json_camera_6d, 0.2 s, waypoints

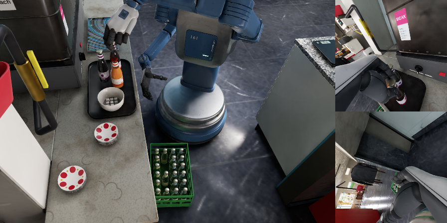R -68 -164 1666, 76 49 -43, -59 79 -16, 136, tips 21 -16 175, 30 148 177, 6 149 178, -18 150 173, -40 147 146. L -264 -327 1169, -31 59 75, 40 -63 67, 19, tips 21 -45 176, 33 -86 178, 9 -85 178, -14 -61 80, -31 -59 72. Camera 1726, 5 -63 -77
{"right": {"position": [-0.068, -0.164, 1.666], "rotation": [-0.263, -0.380, -0.887, -0.595, 0.788, -0.161], "gripper": 0.136, "thumb": [0.021, -0.016, 0.175], "index": [0.030, 0.148, 0.177], "middle": [0.006, 0.149, 0.178], "ring": [-0.018, 0.150, 0.173], "little": [-0.040, 0.147, 0.146]}, "left": {"position": [-0.264, -0.327, 1.169], "rotation": [-0.861, -0.507, 0.041, 0.401, -0.629, 0.666], "gripper": 0.019, "thumb": [0.021, -0.045, 0.176], "index": [0.033, -0.086, 0.178], "middle": [0.009, -0.085, 0.178], "ring": [-0.014, -0.061, 0.080], "little": [-0.031, -0.059, 0.072]}}

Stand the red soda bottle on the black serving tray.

{"right": {"position": [-0.068, -0.164, 1.666], "rotation": [-0.263, -0.380, -0.887, -0.594, 0.788, -0.161], "gripper": 0.136, "thumb": [0.021, -0.015, 0.175], "index": [0.030, 0.148, 0.177], "middle": [0.006, 0.149, 0.178], "ring": [-0.018, 0.150, 0.173], "little": [-0.040, 0.147, 0.146]}, "left": {"position": [-0.264, -0.328, 1.169], "rotation": [-0.862, -0.506, 0.040, 0.401, -0.630, 0.666], "gripper": 0.020, "thumb": [0.021, -0.044, 0.176], "index": [0.033, -0.087, 0.178], "middle": [0.009, -0.086, 0.178], "ring": [-0.015, -0.062, 0.079], "little": [-0.030, -0.059, 0.073]}}
